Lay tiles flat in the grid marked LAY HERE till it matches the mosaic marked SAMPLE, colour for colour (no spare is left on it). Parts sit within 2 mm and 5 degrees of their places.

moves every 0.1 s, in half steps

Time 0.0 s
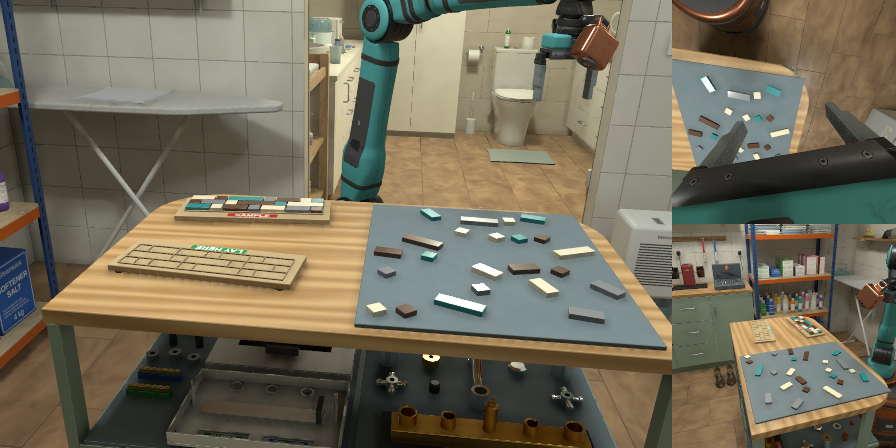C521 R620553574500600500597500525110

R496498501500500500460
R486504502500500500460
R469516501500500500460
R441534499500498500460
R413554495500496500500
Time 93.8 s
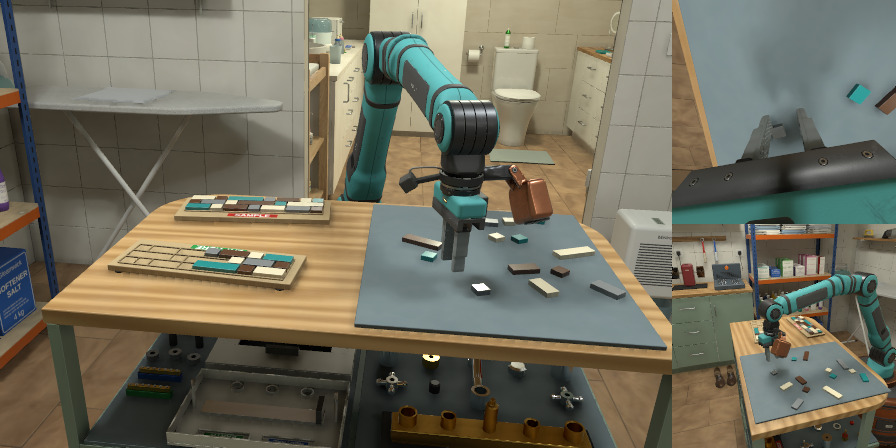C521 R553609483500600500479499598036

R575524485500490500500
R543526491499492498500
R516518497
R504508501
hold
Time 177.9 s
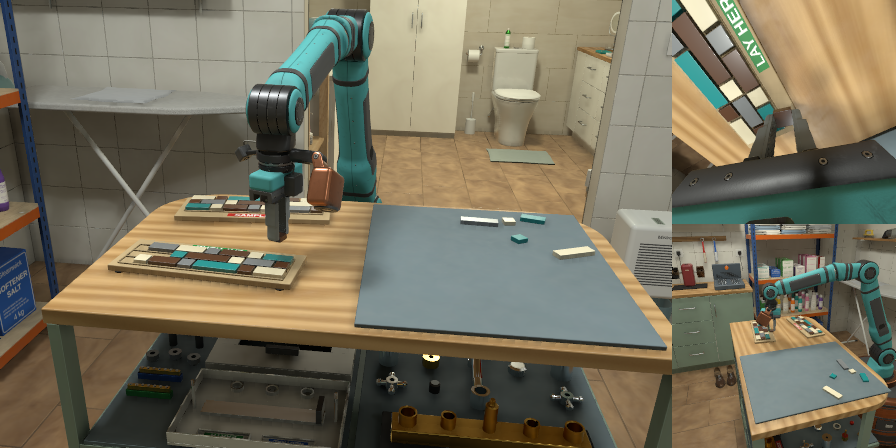C521 R471608511500600500543500590024

R366498514501486502500
R366498514500486500500
R366496514498486501500
R367496516498486501500
R366496514501486502500
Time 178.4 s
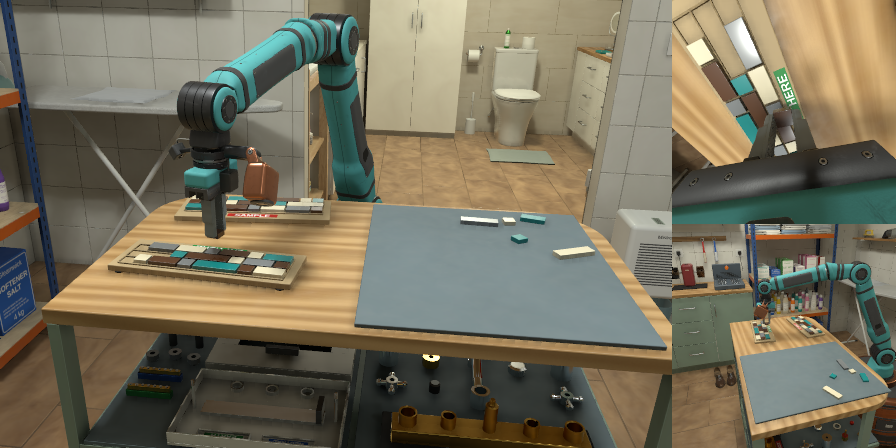C521 R442608513501600500533500594024

R366498514501486502500
R368500513501486502500
R379508514501488502500
R395516513501488502500
R427522508500490500500
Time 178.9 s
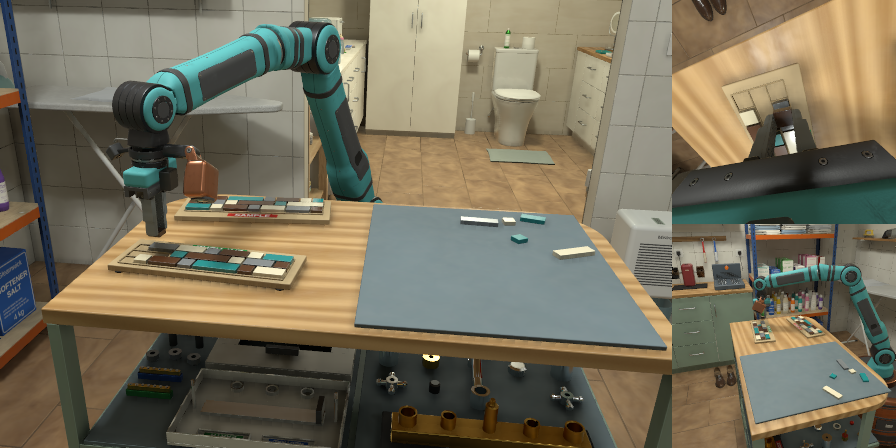C521 R415609516500600500524500597024

R460520506500492500500
R484512503
hold
hold
hold
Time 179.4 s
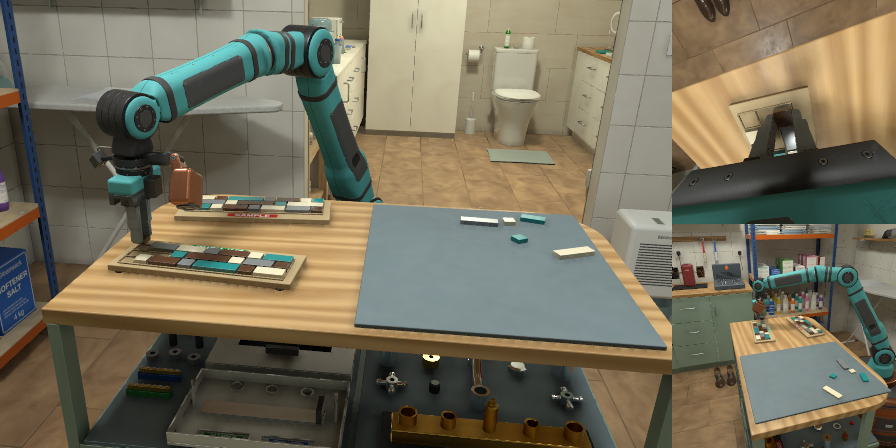C521 R409613516500600500520499598024

hold
hold
R503496503
R505496503
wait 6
R501504504
R501512504
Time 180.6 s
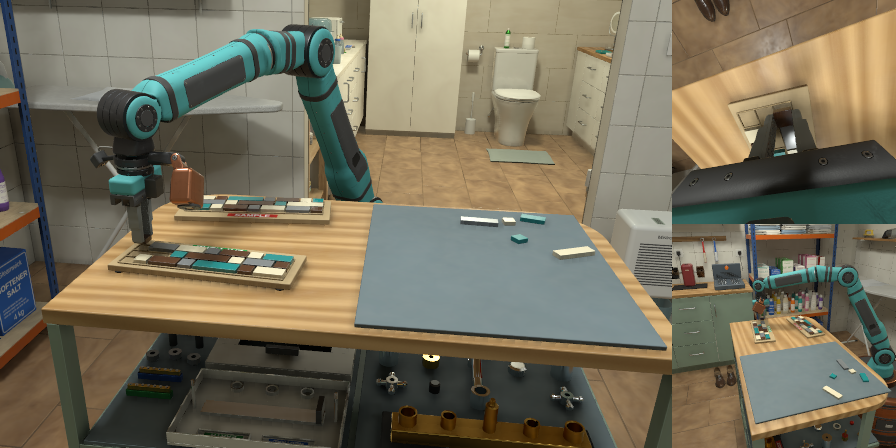C521 R410613517500600500520500598024

R501518502
R502518501498498501500
hold
hold
R501498502500500500500
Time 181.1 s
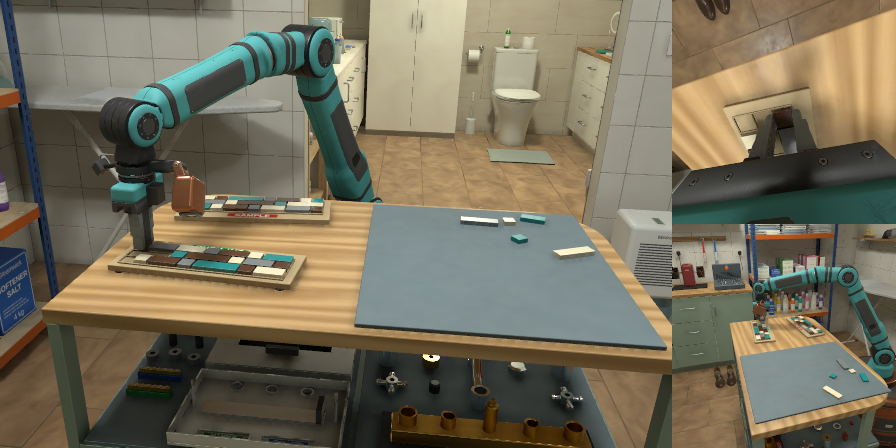C521 R410616517500600500519500598024

hold
hold
R501498502500500500512
hold
hold
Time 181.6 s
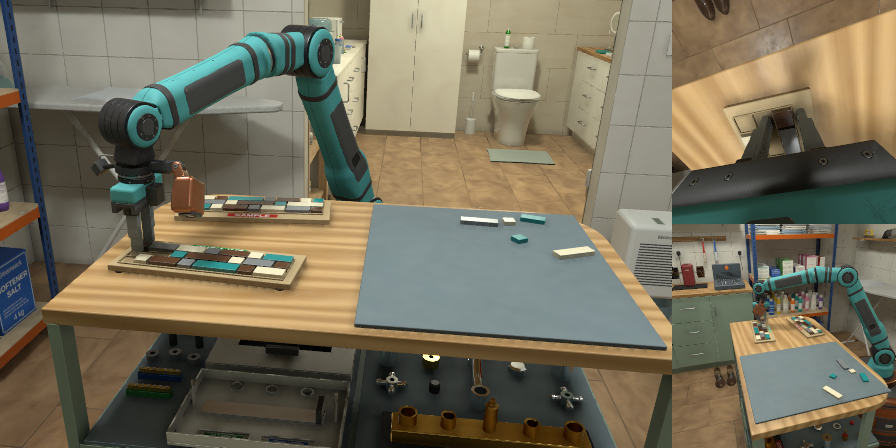C521 R410617516500600500519500598036

hold
R503492503
R505482503
R514470504500498500500
R540456507500494500500
R570450510500490500500
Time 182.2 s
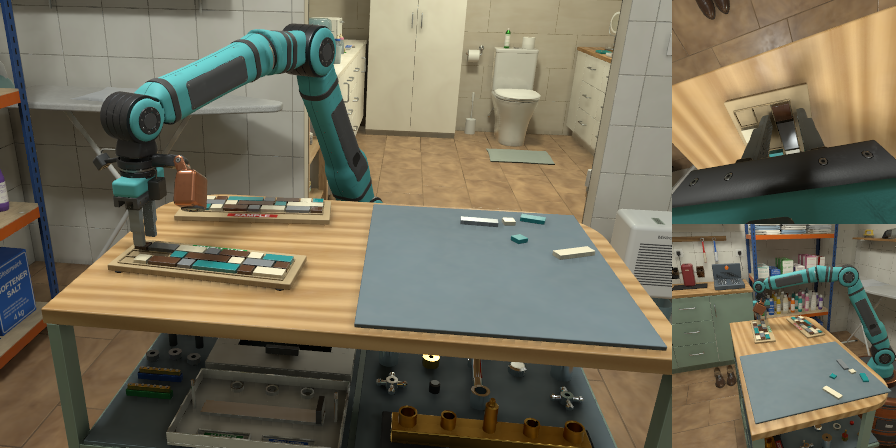C521 R412613517500600500518500598036

R603458515500488500500
R624472516500488500500
R635488517500488500500
R639494516500488500500
R637496517500488500500
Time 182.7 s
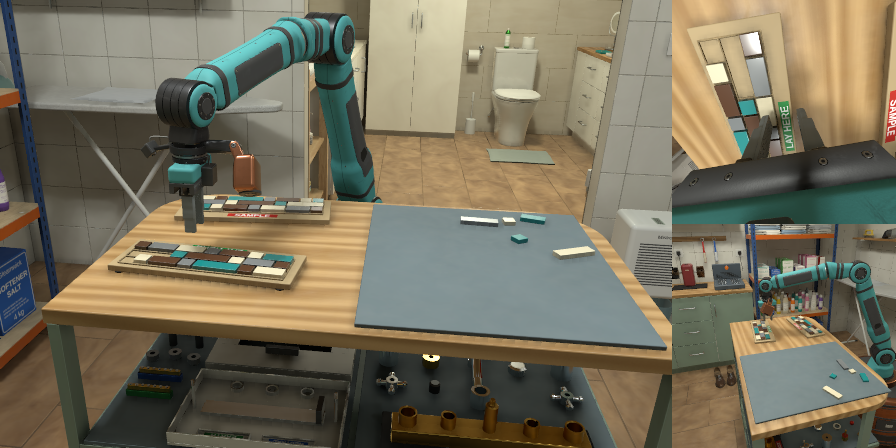C521 R437608519500600500509500600036

R637498519500488500500
R637496519499486498500
R639496518499486498500
R639496518499486498500
R639498518499488498500
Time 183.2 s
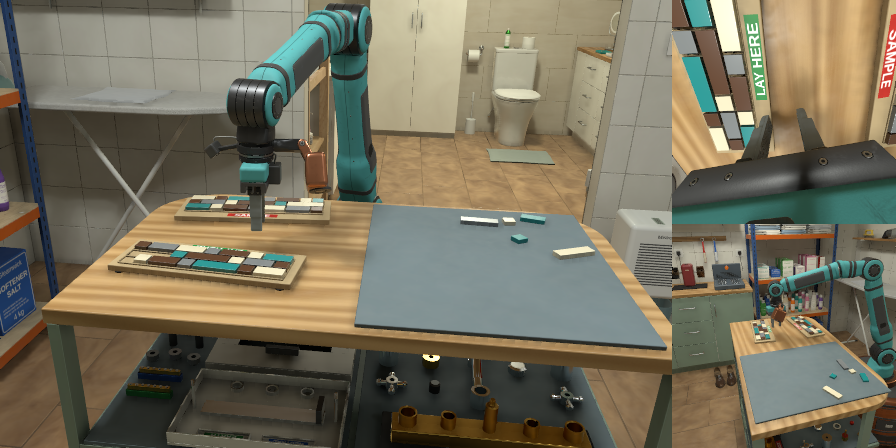C521 R467608523500600500500500600036

R637498519499488498500
R637496517499488498500
R639496516500486500500
R639496516500486500500
R639498518500486500500
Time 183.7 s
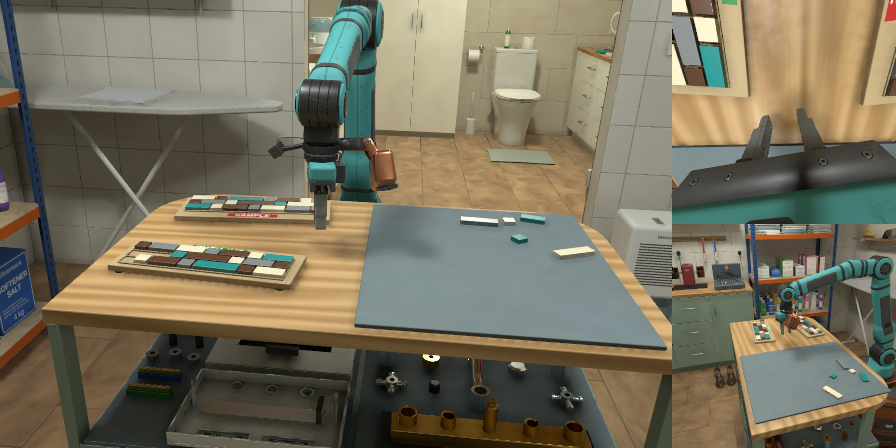C521 R496608526499600500490500599036

R637496519499488498500
R637496519499488498500
R637498517499488498500
R639498516499488498500
R639498518499486498500
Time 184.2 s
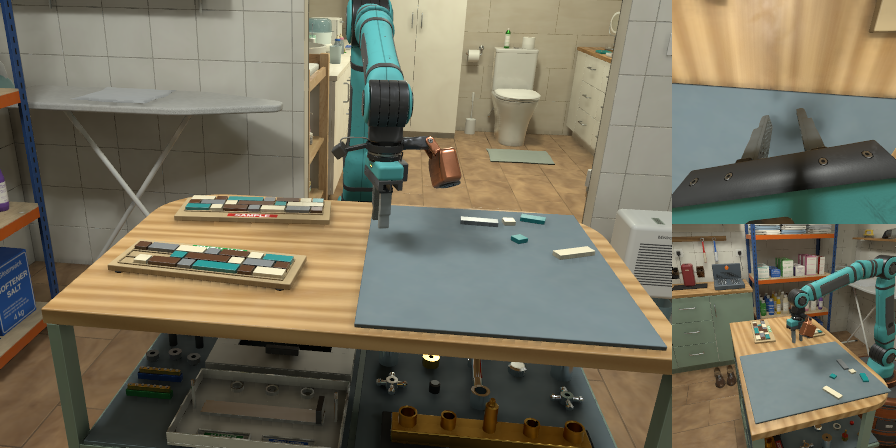C521 R526608529499600500481500598036

R637496519499486498500
R637496519500486500500
R637498517502488499500
R639498516501488498500
R637498517499488498500
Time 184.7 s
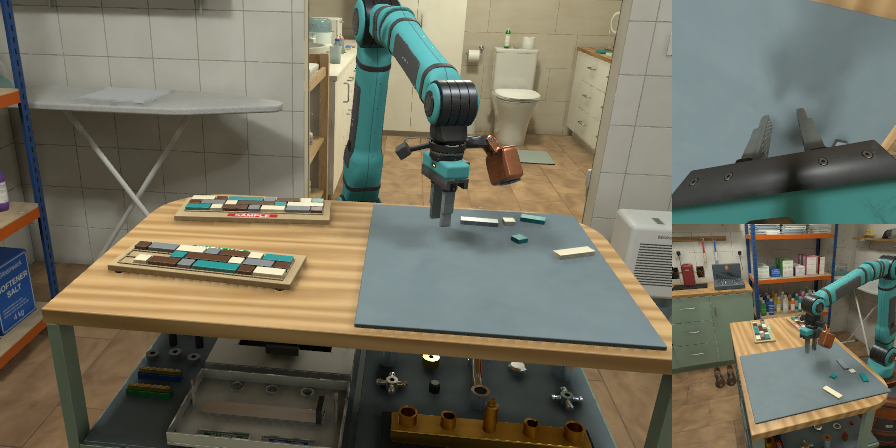C521 R556608532499600500471500596036

R637496517499488498500
R637498517499486498500
R637502517499486498500
R626512516499486498500
R609518515500488500500
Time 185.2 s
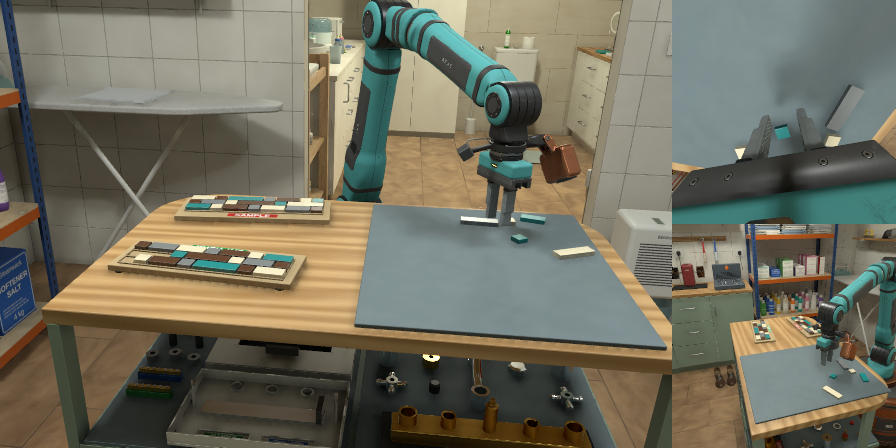C521 R585609535499600500462500592036

R576524510502490499500
R544526506
R515518502499496498500
R502508501499498498500
hold
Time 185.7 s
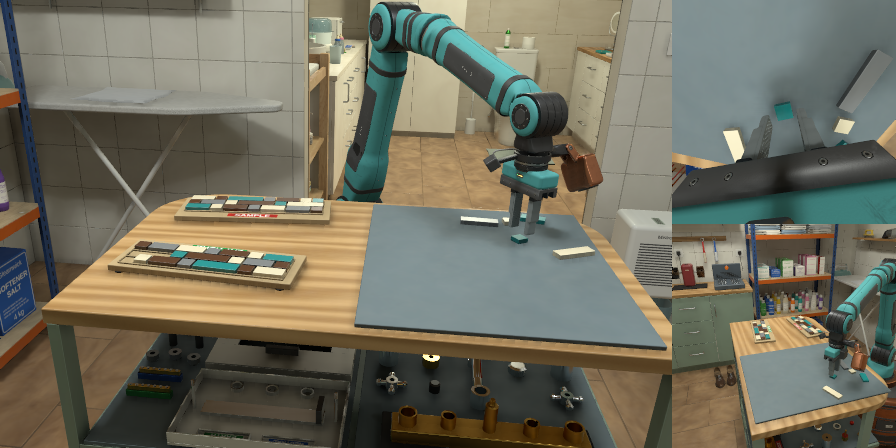C521 R595613537499600500457500590036

hold
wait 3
R496498501
hold
hold
hold
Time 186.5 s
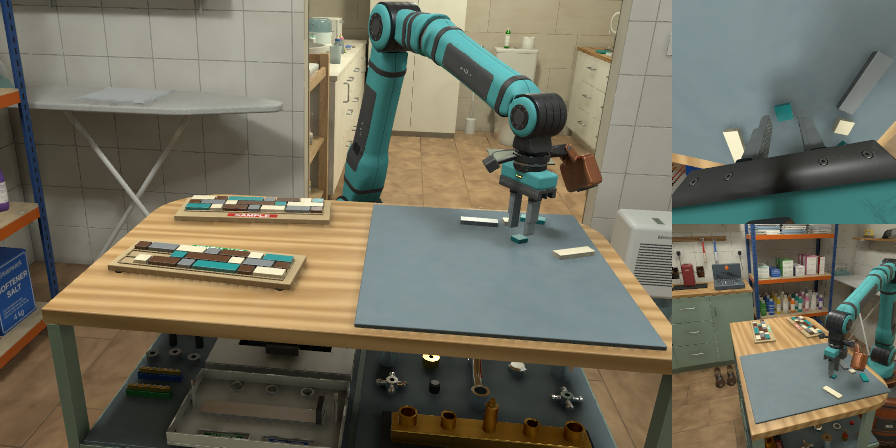C521 R595614536500600500457500590036

R498508501
R498520501
R498526501
R499520502
R499510502
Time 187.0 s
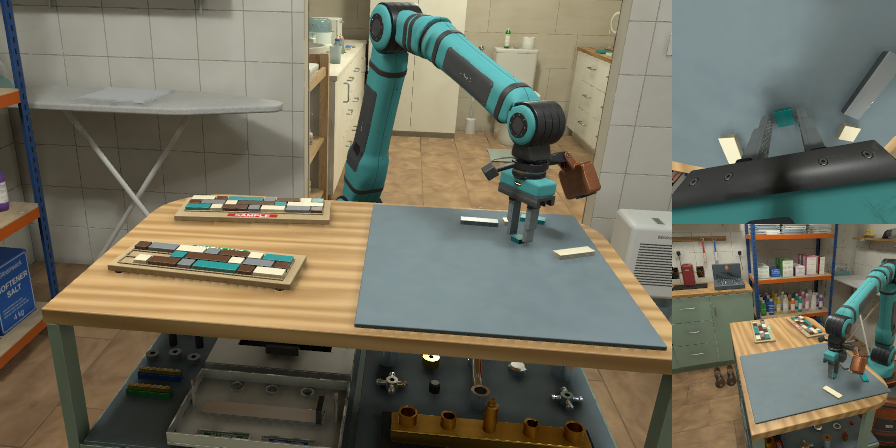C521 R595618536500600500457500590036

hold
R498500501
R498498501500500500464
hold
hold
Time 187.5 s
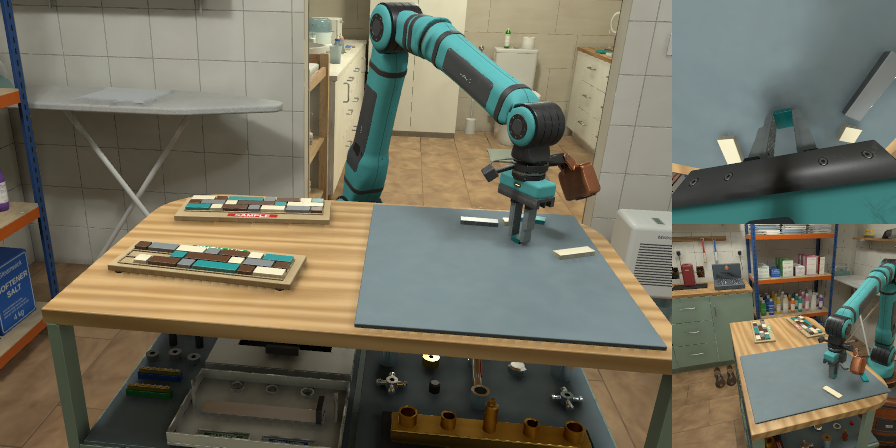C521 R595618536500600500457500590024

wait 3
R496484501
R489470499500502500500
R465450496500506500500
R436444490500510500500
R401450484500512500500
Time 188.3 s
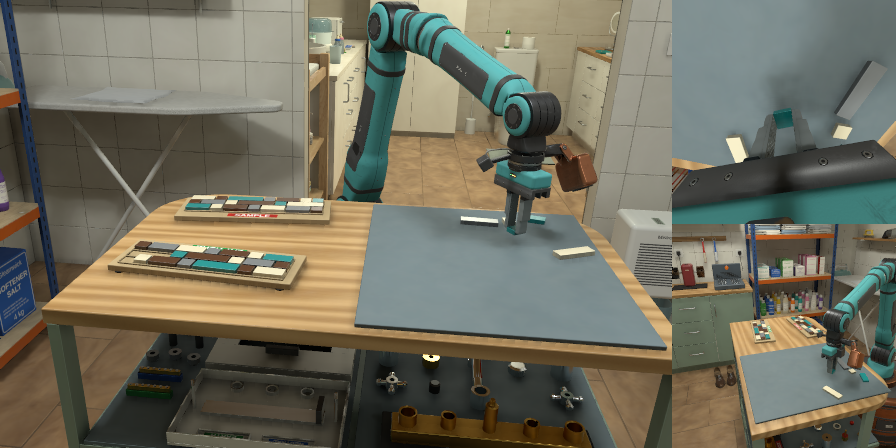C521 R590612536500600500460500591024

R377466479500512500500
R361484476500512500500
R356494475498512501500
R356498475498514501500
R357498477499514502500
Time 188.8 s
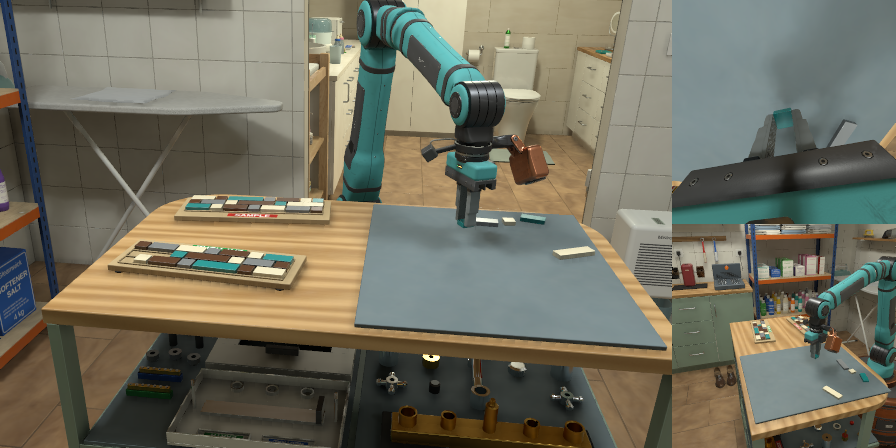C521 R562608530501600500468500595024

R359498476501514502500
R359498476501512502500
R358498474501512502500
R356500475499512502500
R356500475499514502500
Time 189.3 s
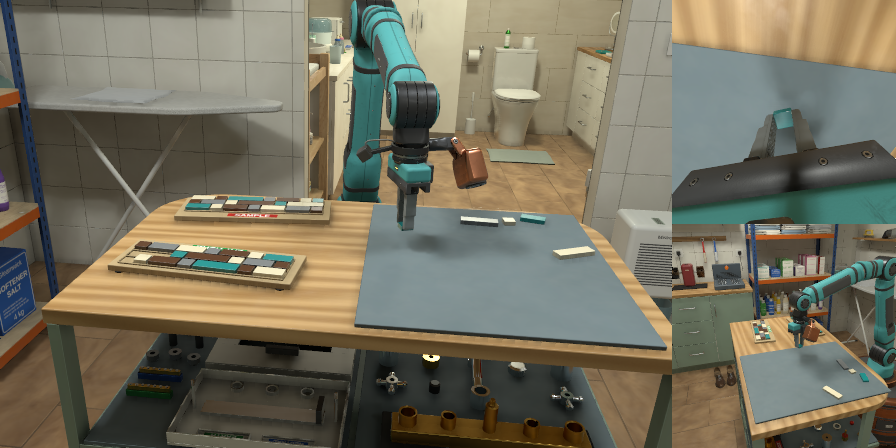C521 R532608525500600500477500597024

R357498477498514501500
R359496476500514500500
R359496476500512500500
R359498476501512502500
R358500474501512502500
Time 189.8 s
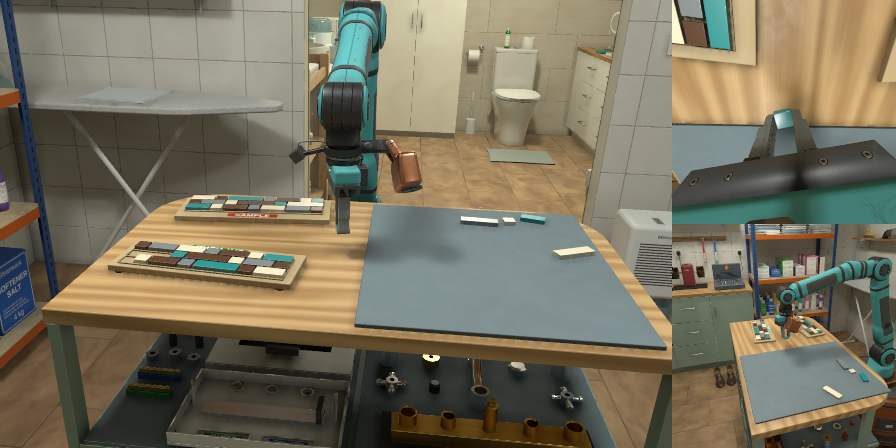C521 R501608520501600500487500599024

R359498476499514502500
R361498476499514502500
R361496476499512502500
R361496476501512502500
R359498476501512502500
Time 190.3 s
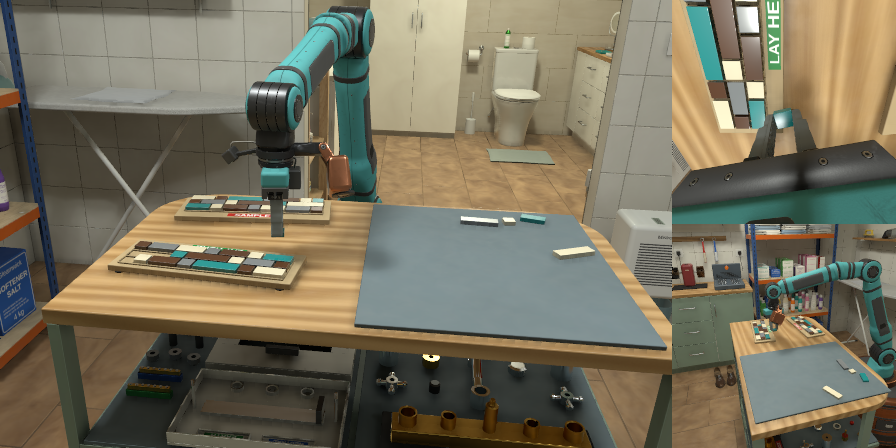C521 R470608514501600500497500600024

R359498476501514502500
R359498476499514502500
R361498476501514502500
R361496476498512501500
R361496476500512500500
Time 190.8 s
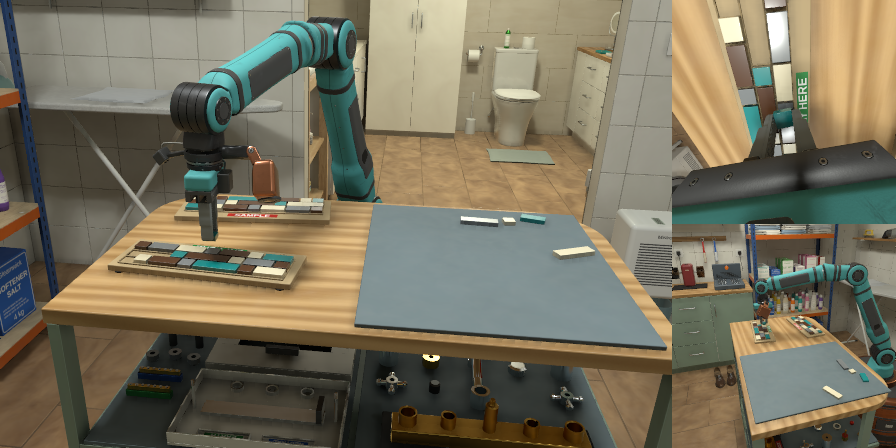C521 R440608509500600500507500600024

R361498476498512501500
R363502477501514502500
R375510480501514502500
R395516484501512502500
R429520488499510502500
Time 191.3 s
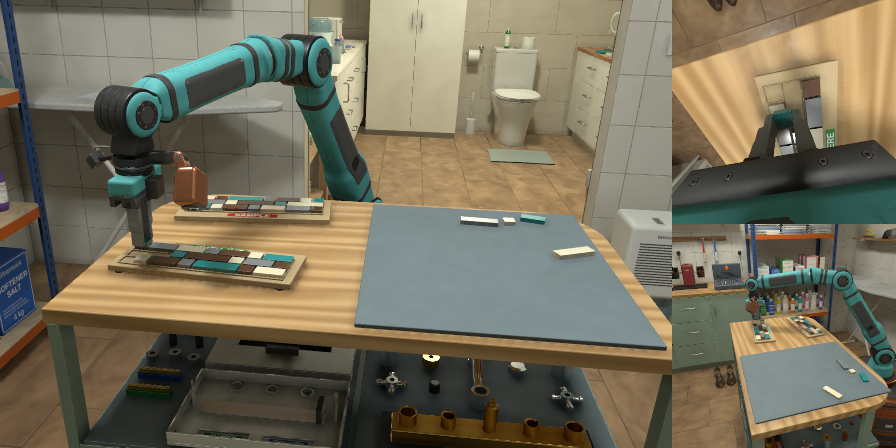C521 R411610504501600500517499599024

R461520495
R487512500
R496504501500502500500
hold
R501498502
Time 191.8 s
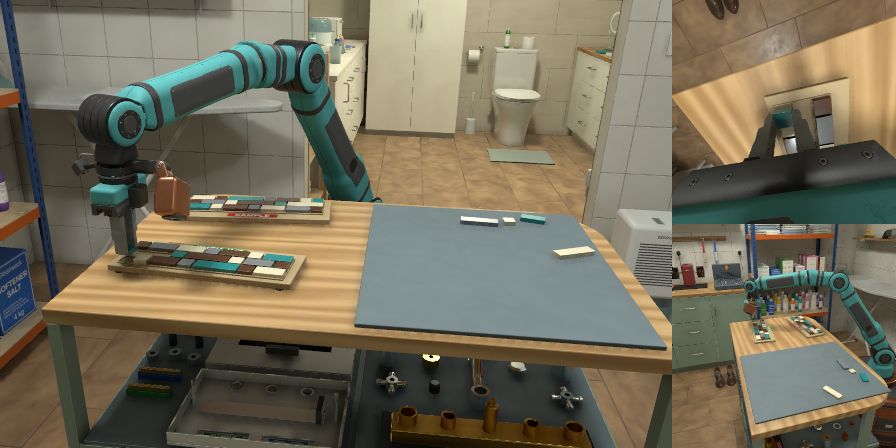C521 R406613503500600500520500598024

hold
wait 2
R503496503
R505494503
hold
hold
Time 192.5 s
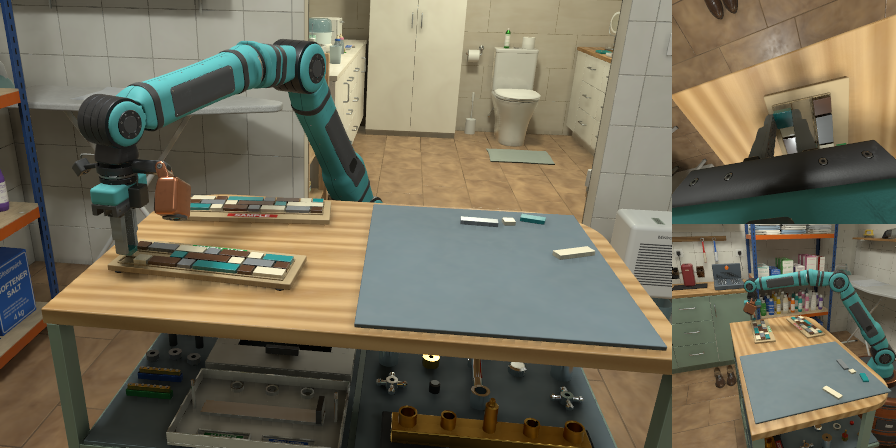C521 R407613503500600500520500598024

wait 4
R501506502
R501514502
R499520502
R501518502
hold
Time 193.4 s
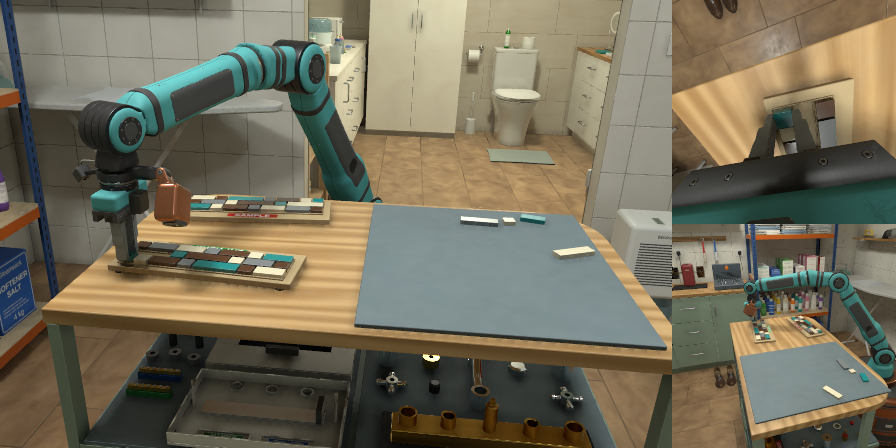C521 R406616503500600500520500598024

hold
hold
R501496502500500500512
hold
hold
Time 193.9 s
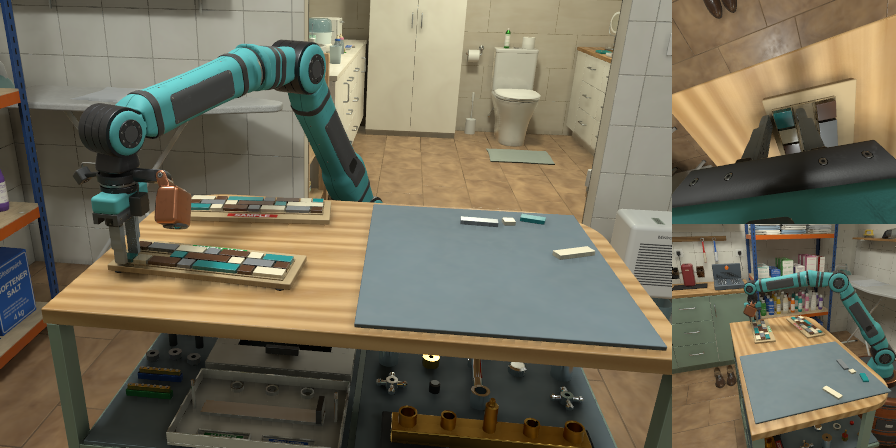C521 R406617503500600500520500598036

hold
hold
R505484503
R512470505498498501500
R540454507498496501500
R572448509500494500500
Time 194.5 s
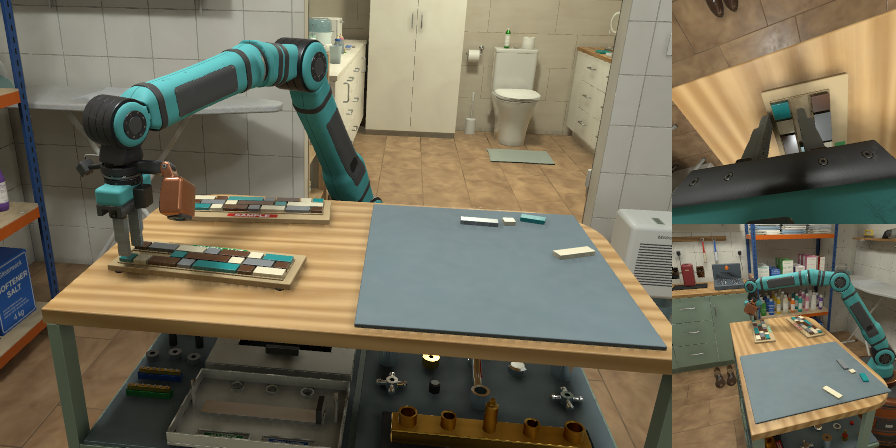C521 R410612503500600500519500598036

R605458510500492500500
R625474512500490500500
R634488513500490500500
R638494514500492500500
R638496514500492500500
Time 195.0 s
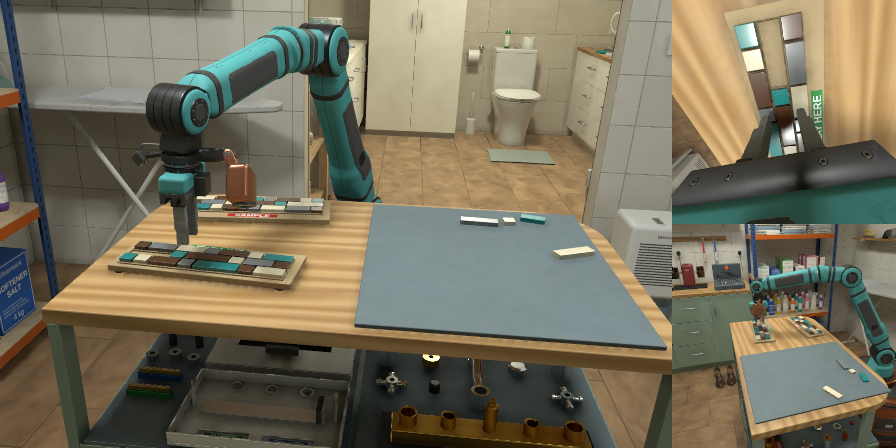C521 R437608505500600500512500599036

R641496516500492500500
R641496516499490498500
R641496516499490498500
R638498514499490498500
R638496514500492500500
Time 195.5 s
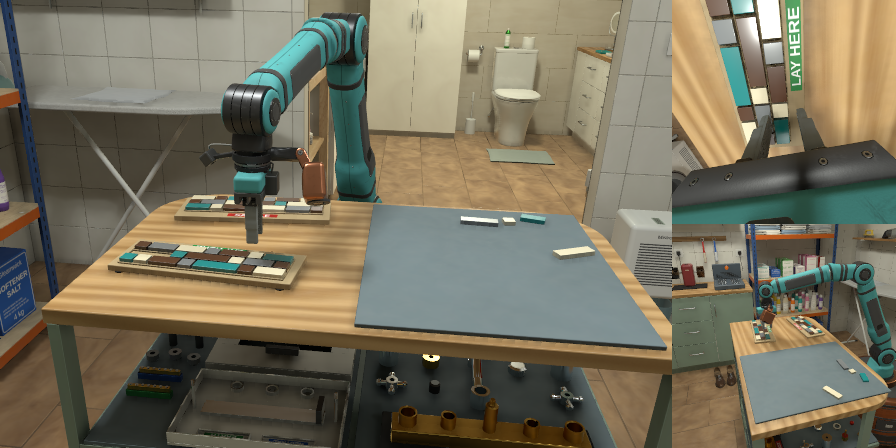C521 R467608508500600500505500600036

R638496514500492500500
R640496514500492500500
R640496514499490498500
R638498514499490498500
R638496514499490498500
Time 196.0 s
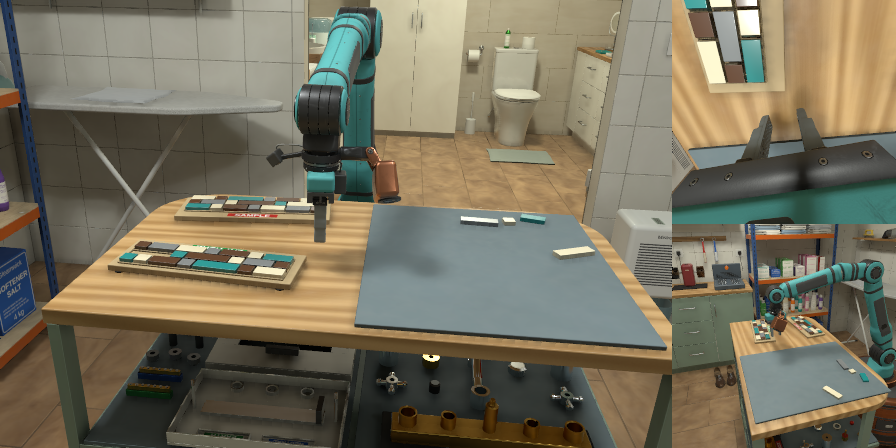C521 R497608510499600500498500600036

R638498514499492498500
R640496514499492498500
R641496516499492498500
R641498516500490500500
R640498514500490500500
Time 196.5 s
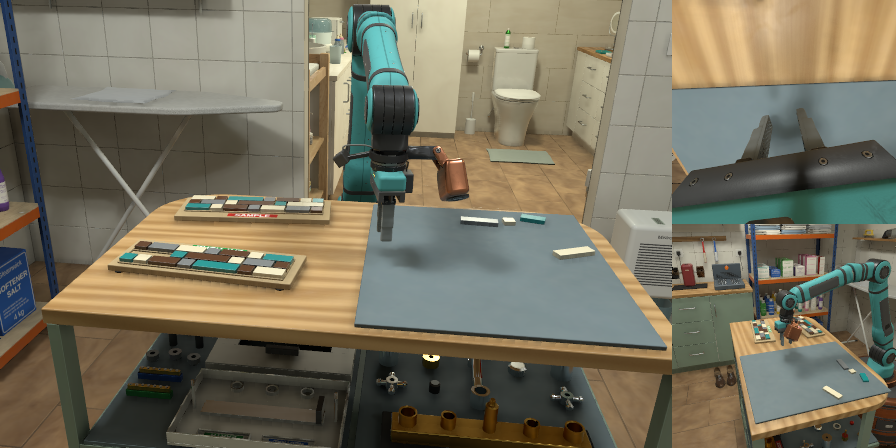C521 R527608513499600500492500600036

R638498514500490500500
R638496514499492498500
R638496514499492498500
R638496514501492498500
R638498514501490498500
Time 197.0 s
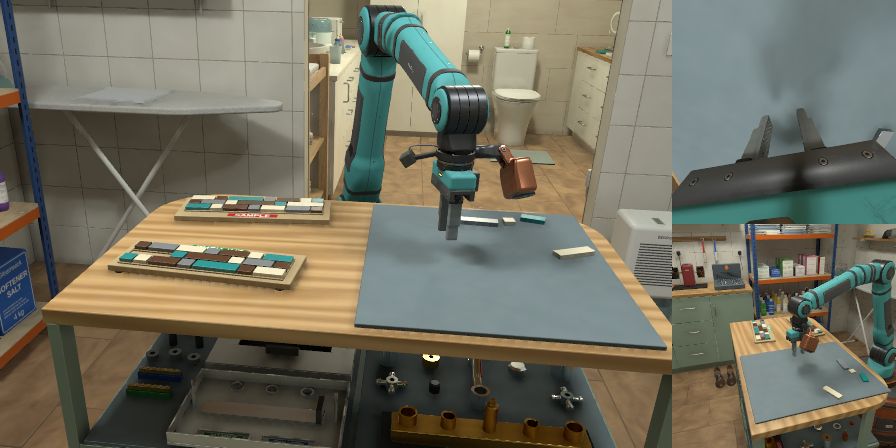C521 R556608515499600500485500599036

R638498514499490498500
R638498514500490500500
R638498514500492500500
R638498512500492500500
R638498512499492498500
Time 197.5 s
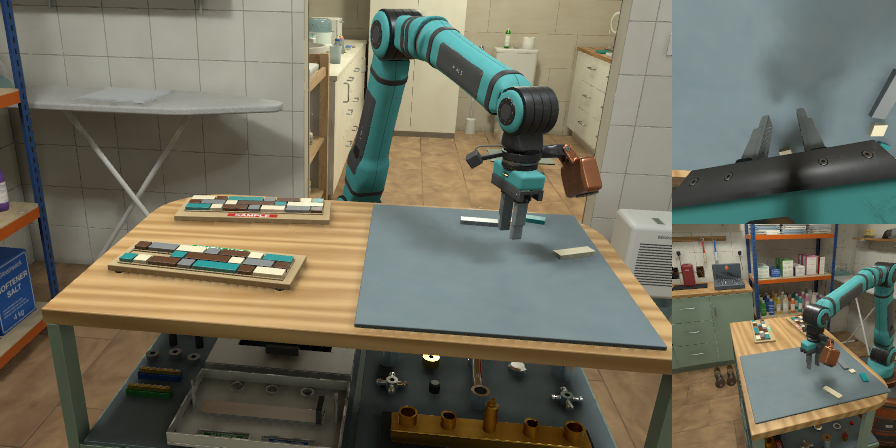C521 R586608518499600500479500598036

R638500514499490498500
R636500513499490498500
R626510514499490498500
R608518511499492498500
R574526509501494498500
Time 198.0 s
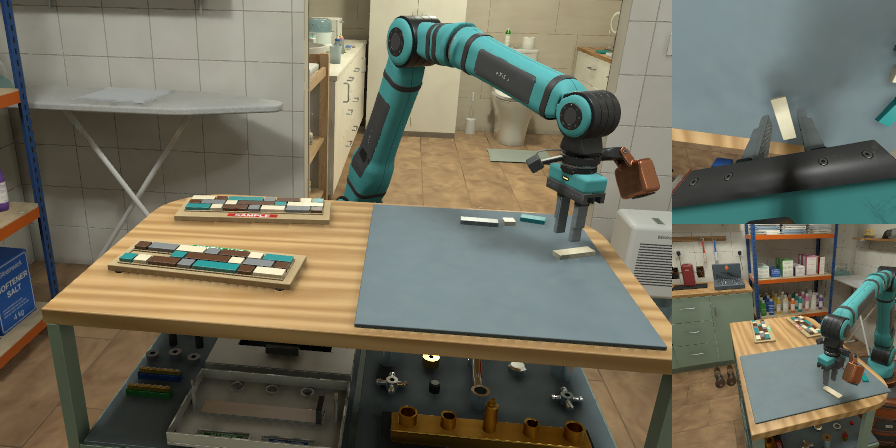C521 R614610520499600500472500596036

R544526506501496498500
hold
R505506503500498500500
hold
R498498501
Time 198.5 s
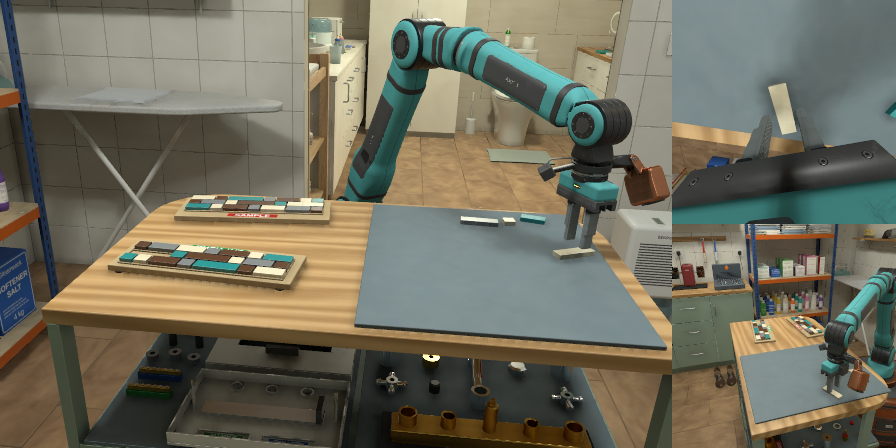C521 R618613520500600500470500595036

hold
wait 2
R496498501
R494498500
hold
hold
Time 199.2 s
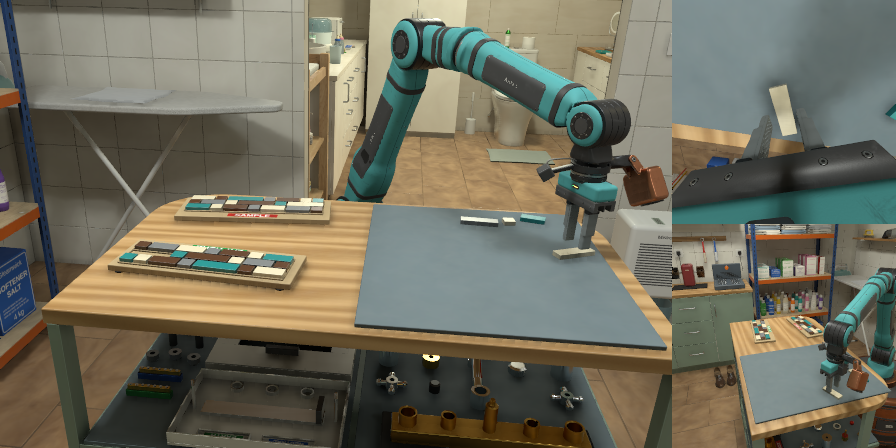C521 R617613520500600500470500595036

hold
R496508501
R496516501
R496522501
R499518502
hold
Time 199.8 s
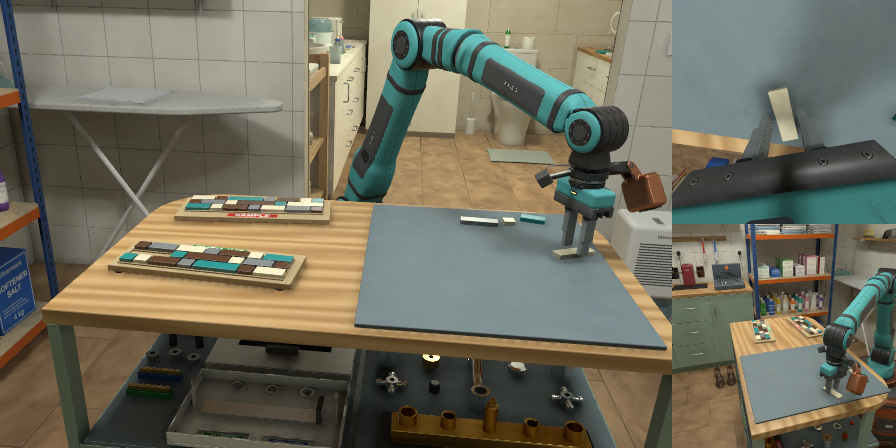C521 R617617520500600500470500595036

hold
hold
R496498501499500498464
hold
hold
